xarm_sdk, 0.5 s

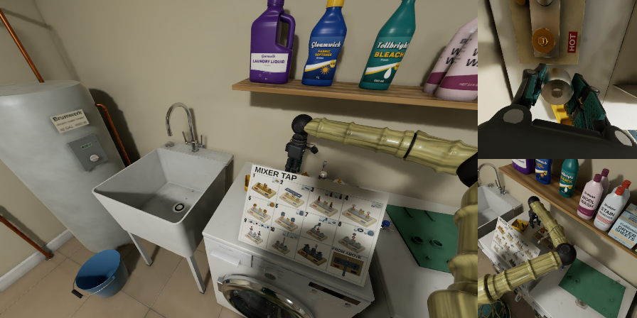R 756 -340 977, 0 0 -100, -73 68 0, 48. Base. Camera 138 -10 1475, 83 -9 -56, -11 -99 0
arm.set_servo_cartesian([756.5, -340.3, 977.2, -179.8, 0.0, -133.0])
arm.set_gripper_position(363)
base.move(0.0, 0.0, 0.0)

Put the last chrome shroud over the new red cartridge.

arm.set_servo_cartesian([748.8, -408.6, 997.1, -179.9, -0.3, -160.5])
arm.set_gripper_position(295)
